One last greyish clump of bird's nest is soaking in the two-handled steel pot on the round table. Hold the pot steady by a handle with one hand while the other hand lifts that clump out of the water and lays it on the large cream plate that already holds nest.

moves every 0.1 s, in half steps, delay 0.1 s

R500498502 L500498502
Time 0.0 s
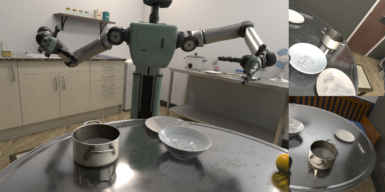C515 R410516461565520426435463433126t500425645i523574647m500574647r477574647e379536579 L597517459413520455451457576126t500576645i523426647m500426647r477426647e652466564

hold
L503498504500498502500
L508500500503494504500
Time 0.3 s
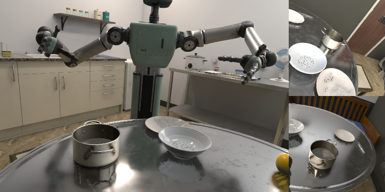C515 R410516461565520426435463433126t500425645i523574647m500574647r477574647e379536579 L597517459413519454451457575126t500576645i523426647m500426647r477426647e653467564

L514500499505492505500
L520500498507488507500
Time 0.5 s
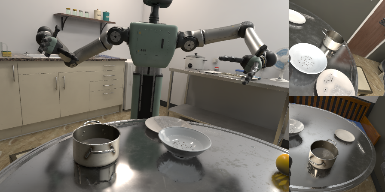C515 R410516461565520426435463433126t500425645i523574647m500574647r477574647e379536579 L599517458415518451449453572126t500576645i523426647m500426647r477426647e653467565

L524502497510486508500
L528506496513484512500e511524522
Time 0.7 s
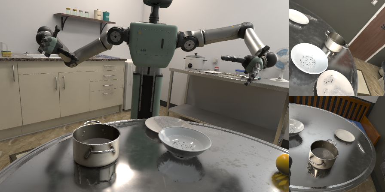C515 R410516461565520426435463433126t500425645i523574647m500574647r477574647e379536579 L602518457417518447447448567126t500576645i523426647m500426647r477426647e654468567

L531508494515480515500e512530528
L531512494516478519500e511534524
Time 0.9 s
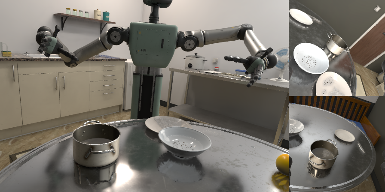C515 R410516461565520426435463433126t500425645i523574647m500574647r477574647e379536579 L606519456420516442445441559126t500576645i523426647m500426647r477426647e655472570

L529514494518476521500e510534529
L529518492521476522500e510540529
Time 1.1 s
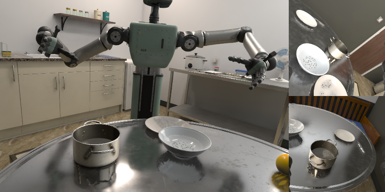C515 R410516461565520426435463433126t500425645i523574647m500574647r477574647e379536579 L609520455423514437445435552126t500576645i523426647m500426647r477426647e656475573

L525522491522476526500e511550522
L516530489522476530500e507552517
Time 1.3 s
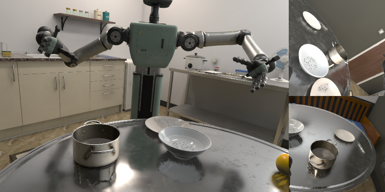C515 R410516461565520426435463433126t500425645i523574647m500574647r477574647e379536579 L612523454428512432448425541126t500576645i523426647m500426647r477426647e657481576

L507532486525478534500e503556516
L497536484527480535500e506562511
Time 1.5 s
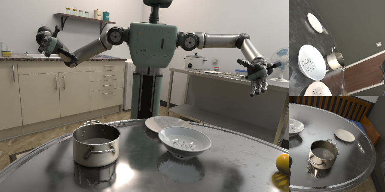C515 R410516461565520426435463433126t500425645i523574647m500574647r477574647e379536579 L613526452433510427455416530126t500576645i523426647m500426647r477426647e658487577

L484540481527482535500
L467542478530484537500
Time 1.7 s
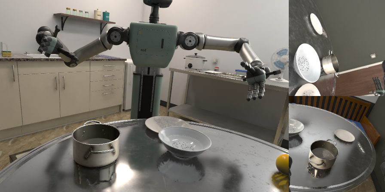C515 R410516461565520426435463433126t500425645i523574647m500574647r477574647e379536579 L610532449437509423469406514126t500576645i523426647m500426647r477426647e658494578

L452542475532488538500e493568485
L435536472530492537500e488566472
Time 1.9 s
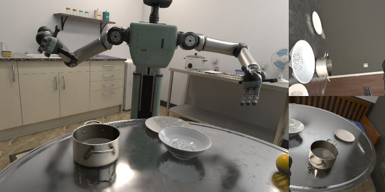C515 R410516461565520426435463433126t500425645i523574647m500574647r477574647e379536579 L606536447439509422480402505126t500576645i523426647m500426647r477426647e657501576

L416532470531496535500e484564462
L401532473533498534500e480560453
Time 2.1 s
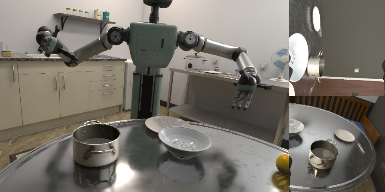C515 R410516461565520426435463433126t500425645i523574647m500574647r477574647e379536579 L598540443439510422494400493126t500576645i523426647m500426647r477426647e655509573

L387524474533502530500e477554444
L375516478532506526500e473546436
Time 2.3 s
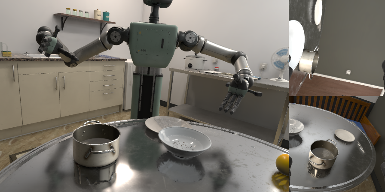C515 R410516461565520426435463433126t500425645i523574647m500574647r477574647e379536579 L585543440437512423506402480126t500576645i523426647m500426647r477426647e653515567

L368508481531508522500e470536431
L361502489530510518500e467528425
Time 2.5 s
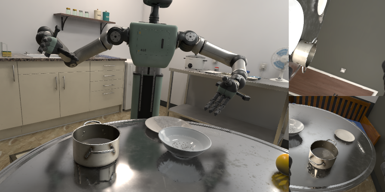C515 R410516461565520426435463433126t500425645i523574647m500574647r477574647e379536579 L567544437432515428515407466126t500576645i523426647m500426647r477426647e650519559

L354494496529512515500e462520420
L356490504528514509500e459510418
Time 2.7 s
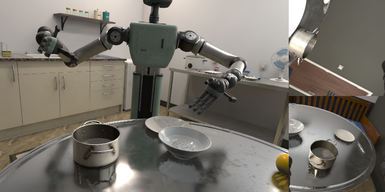C515 R410516461565520426435463433126t500425645i523574647m500574647r477574647e379536579 L550544436428519433518413455126t500576645i523426647m500426647r477426647e646521550

L362488513525514503500e457498417
L369488520522514498500e458490421
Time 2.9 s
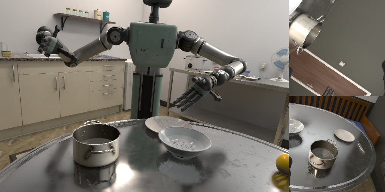C515 R410516461565520426435463433126t500425645i523574647m500574647r477574647e379536579 L539543437425523438517416448126t500576645i523426647m500426647r477426647e641522541

L379486526519512494500e454482422
L390486530516512491500e455474425
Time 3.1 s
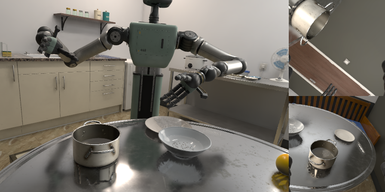C515 R410516461565520426435463433126t500425645i523574647m500574647r477574647e379536579 L525542440423529444513420441126t500576645i523426647m500426647r477426647e636520533

L402488532514510489500e453466430
L413490534511508485500e455462436
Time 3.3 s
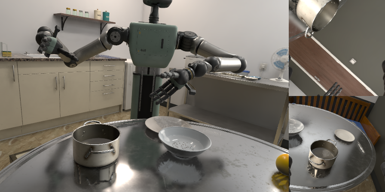C515 R410516461565520426435463433126t500425645i523574647m500574647r477574647e379536579 L513541443422535448507423437126t500576645i523426647m500426647r477426647e631516525

L425492533507508484500e454458442
L439496531505506483500e457458449
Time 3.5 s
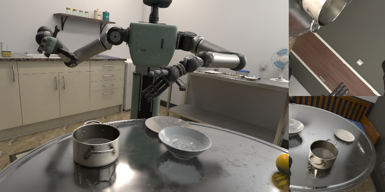C515 R410516461565520426435463433126t500425645i523574647m500574647r477574647e379536579 L505541447423541452501425434126t500576645i523426647m500426647r477426647e627512519

L449496529503504483500e458458455
L458498525503502483500e462458461
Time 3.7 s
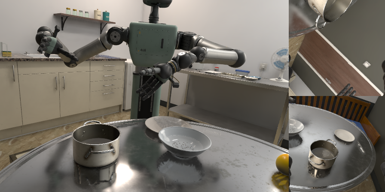C515 R410516461565520426435463433126t500425645i523574647m500574647r477574647e379536579 L499541450425547453495426433126t500576645i523426647m500426647r477426647e622507514

L468498523501502485500e467458468
L475498519499502486500e470464473
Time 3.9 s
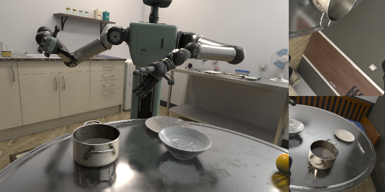C515 R410516461565520426435463433126t500425645i523574647m500574647r477574647e379536579 L495541452427551454490426433126t500576645i523426647m500426647r477426647e619503511

L483500516498500488500e471470479
L486498513498500490500e474472483
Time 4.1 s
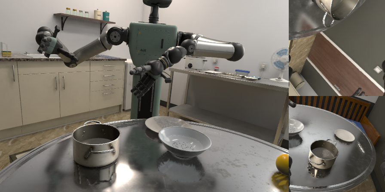C515 R410516461565520426435463433126t500425645i523574647m500574647r477574647e379536579 L492541453430554454487426434126t500576645i523426647m500426647r477426647e616499508

L492498510498500492500e481480487
L495498507499500494500e486486491
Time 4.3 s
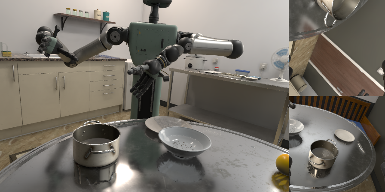C515 R410516461565520426435463433126t500425645i523574647m500574647r477574647e379536579 L491541454432556454484427434126t500576645i523426647m500426647r477426647e614497507

L499498504499500496500
hold
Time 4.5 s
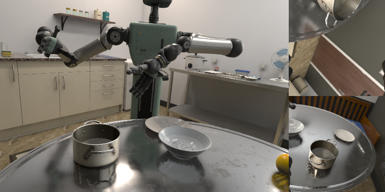C515 R410516461565520426435463433126t500425645i523574647m500574647r477574647e379536579 L491541455433557453483427434126t500576645i523426647m500426647r477426647e613496506

hold
hold
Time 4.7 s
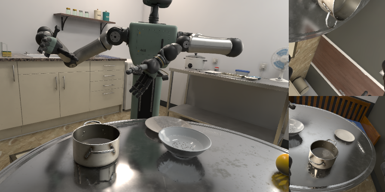C515 R410516461565520426435463433126t500425645i523574647m500574647r477574647e379536579 L491541455433557453483427434126t500576645i523426647m500426647r477426647e613496506

hold
hold
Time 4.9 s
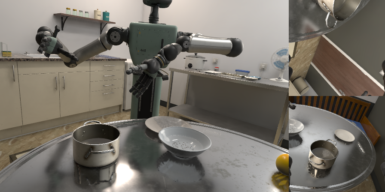C515 R410516461565520426435463433126t500425645i523574647m500574647r477574647e379536579 L491541455433557453483427434126t500576645i523426647m500426647r477426647e613496506

L503498504
hold
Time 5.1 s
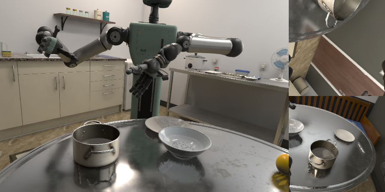C515 R410516461565520426435463433126t500425645i523574647m500574647r477574647e379536579 L491541455433557454483427434126t500576645i523426647m500426647r477426647e613496506

hold
R508502498502502500500t500501500i500499500m500499500r500499500 L500500502t500499500i500501500m500501500r500501500
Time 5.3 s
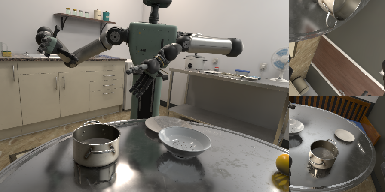C515 R410516461565520426435463433126t500425645i523574647m500574647r477574647e379536579 L491541455433557453483427434126t500576645i523426647m500426647r477426647e613496506

R513508491504502501500t500504500i500496500m500496500r500496500 L500504500t500495500i500505500m500505500r500505500
R519514482507504503500t500507500i500492500m500492500r500492500 L498508498t500492500i500508500m500508500r500508500
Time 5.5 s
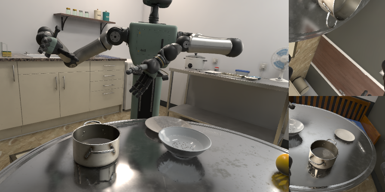C515 R412518460564522426435464433126t500427645i523571647m500571647r477571647e379536579 L491542455433557453483427434125t500573645i523430647m500430647r477430647e613496506

R528520476509506502500t500510500i500490500m500490500r500490500 L495512497t500490500i500510500m500510500r500510500
R535526469511508504500t500510500i500490500m500490500r500490500 L491516496t500490500i500510500m500510500r500510500
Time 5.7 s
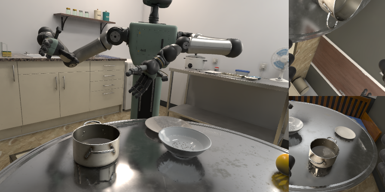C515 R414520457562524426434466433116t500432646i523565647m500565647r477565647e379536577 L490543454433557453483427434116t500568645i523434647m500434647r477434647e612497506

R538530464515510503500t500509499i500490499m500490499r500490499 L489520496t500491500i500510500m500510500r500510500
R541532461515510503500t500507499i500490499m500490499r500490499 L489524494t500493500i500510500m500510500r500510500
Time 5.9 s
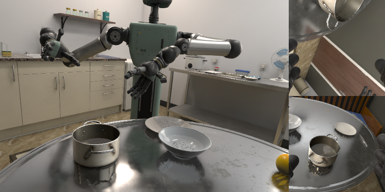C515 R418523453559529425432469434104t500438646i523559647m500559647r477559647e378535574 L489546453433557454483427434104t500562645i523441647m500441647r477441647e611498505

R543534459515510503500t500506500i500489500m500489500r500489500 L488526490t500494500i500511500m500511500r500511500
R543534459515510505500t500506500i500489500m500489500r500489500 L485528489t500494500i500511500m500511500r500511500
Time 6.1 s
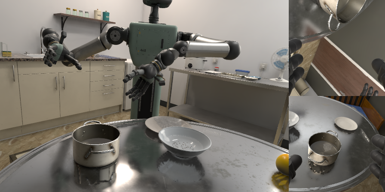C515 R422527448556534425430472434094t500441645i523553646m500553646r477553646e377533570 L487549452433557454483427434094t500559646i523447647m500447647r477447647e609500505

R543534461515510505500t500507500i500489500m500489500r500489500 L484530491t500493500i500511500m500511500r500511500
R543534461517510503500t500509500i500489500m500489500r500489500 L482528489t500492499i500511500m500511500r500511500
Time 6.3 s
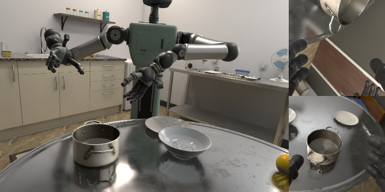C515 R427532443553540425428474435084t500444645i523546647m500546647r477546647e377531565 L485552451433557454483427434084t500556646i523454647m500454647r477454647e607503504

R541532459517510503500t500510500i500489500m500489500r500489500 L484528489t500491499i500512500m500512500r500512500
R543532459515510505500t500510500i500488500m500488500r500488500 L482528489t500491500i500510500m500510500r500510500
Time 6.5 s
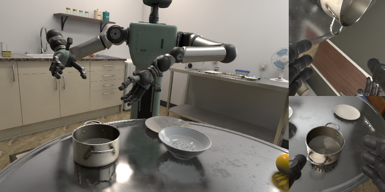C515 R431536439550545426426478437073t500449645i523540647m500540647r477540647e378530559 L483555449433557454483427434073t500551645i523460647m500460647r477460647e604505503

R545534458515510505500t500510500i500488500m500488500r500488500 L482528489t500490500i500505500m500505500r500505500
R543534459515510503500t500510500i500495500m500495500r500495500 L482528489t500490500i500503500m500503500r500503500
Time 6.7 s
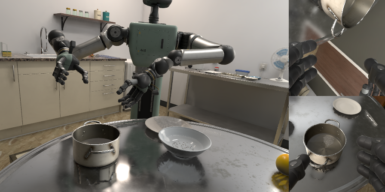C515 R437541432545552427423481439058t500456645i523531647m500531647r477531647e381531552 L480560447433558454483427434062t500545645i523465647m500465647r477465647e602507502

R543534461515510503500t500509500i500495500m500495500r500495500 L482526489t500490500r500502500
R543534459517510505500t500510500i500497500m500497500r500497500 L482524489t500499500i500502500m500502500
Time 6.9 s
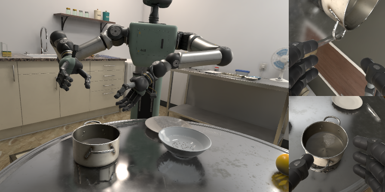C515 R441545428542557429421484440051t500461645i523529647m500529647r477529647e385533544 L477563446433557454483427434056t500540645i523466647m500466647r477466647e599508502

R543534459517510505500t500511500i500497500m500497500r500497500 L483524487t500491499i500507499m500507499r500507499
R545534458515510503500t500504499i500497500m500497500r500497500 L481524487t500498500i500501500m500501500r500501500
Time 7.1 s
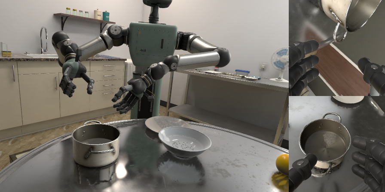C515 R445548424539561431420486442045t500465645i523528647m500528647r477528647e390533537 L476565444433558454483427434053t500539645i523468647m500468647r477468647e596510501

R543534461515510503500t500511497i500493499m500493499r500493499 L479520488
R541532459515510505500t500503500i500499500m500499500r500499500 L480518490t500498500
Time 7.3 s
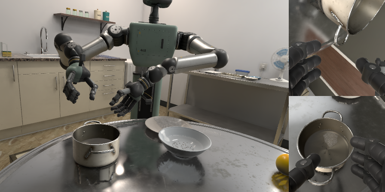C515 R450554418536566434417489445036t500470644i523524646m500524646r477524646e395534530 L473568442433557454483427434051t500537645i523468647m500468647r477468647e593512501

R543532459515510505500t500504500i500499500m500499500r500499500 L482520489t500498500
R545534458515510505500t500500501i500503500m500503500r500503500 L484518489r500499500
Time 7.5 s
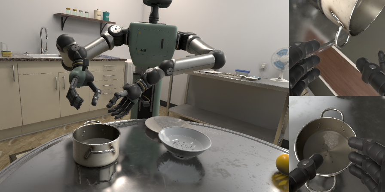C515 R454557414533570436416491446036t500471645i523525646m500525646r477525646e402533523 L471570441433558454483427434050t500536645i523468647m500468647r477468647e590513500

R541532461515510503500 L485512489
R536526466513508504500i500502500m500502500r500502500 L486510493e477500496
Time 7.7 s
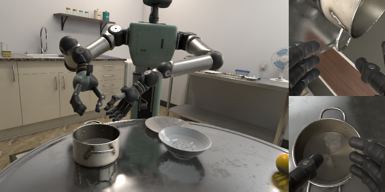C515 R459562409529575440414493449037t500471645i523526646m500526646r477526646e408532517 L469572439432557454483427434050t500535645i523468647m500468647r477467647e588514500

R529522474511506504500 L489508496
R521516482507506503500 L493504497
